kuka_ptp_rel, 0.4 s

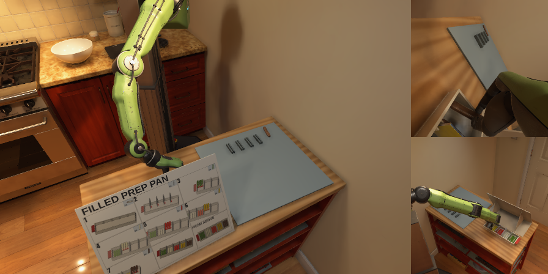R joints -45 59 43 48 21, 135 -660 49, 24 -36 -90, 87 49 4, 1, tips 15 36 124, 16 58 126, 7 45 64, -10 42 58. Torso joints 855. Base. Camera 289 -1208 830, -5 72 -69, 100 6 -1

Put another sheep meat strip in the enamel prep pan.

GRIP(4.2)
SET_thumb({thumb_x -0.8, thumb_y -9.4, thumb_z 3.4})
SET_index({index_x -0.9, index_y 9.8, index_z 1.8})
